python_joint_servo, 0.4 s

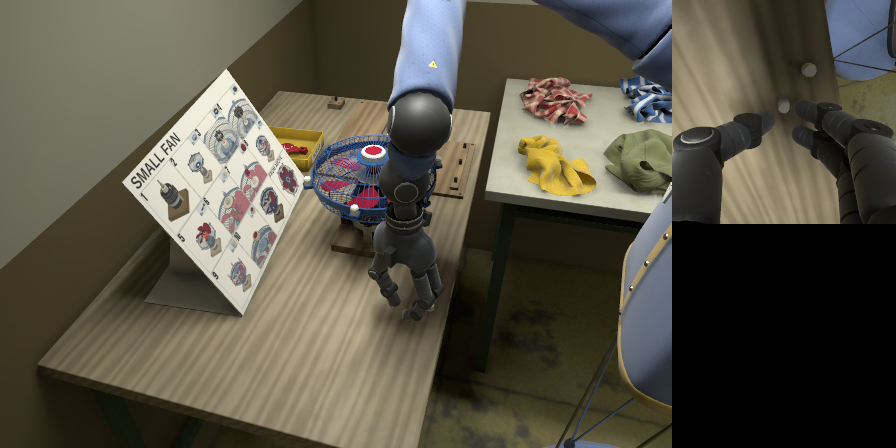R joints 117 7 -115 123 -58 13 38, 522 100 37, -3 0 -100, -97 24 3, 18, tips 0 -21 177, 15 19 178, -15 20 178. Torso joints 622. Base. Camera 316 779 782, 35 -70 -62, -91 -41 -4
arm.servo_j([2.039, 0.128, -2.000, 2.154, -1.009, 0.225, 0.656])
arm.gripper.move(0.018)
arm.move_thumb(0.000, -0.021, 0.177)
arm.move_index(0.015, 0.019, 0.178)
arm.move_middle(-0.015, 0.020, 0.178)
torso.move(0.622)
base.move(0.000, 0.000, 0.000)

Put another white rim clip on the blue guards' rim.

arm.servo_j([2.019, 0.126, -2.011, 2.155, -1.004, 0.193, 0.657])
arm.move_middle(-0.015, 0.019, 0.178)
